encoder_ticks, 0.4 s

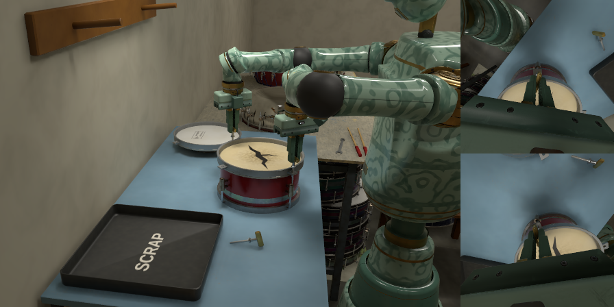R joints 88 16 -79 69 121 -119 -29, 555 -97 170, -2 -1 -100, -86 -51 2, 7. L joints 103 33 -101 122 122 -96 58, 360 101 170, -1 -1 -100, 86 50 -1, 7. Torso joints 388. Base. Camera 388 1234 649, 12 -91 -39, -99 -14 2
3046,2235,1146,2832,3428,696,1718,7,3225,2422,895,3442,3436,958,2706,7,388,0,0,2048

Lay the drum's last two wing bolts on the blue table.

3063,2234,1145,2830,3450,681,1727,0,3250,2423,903,3441,3470,948,2703,0,388,0,0,2048
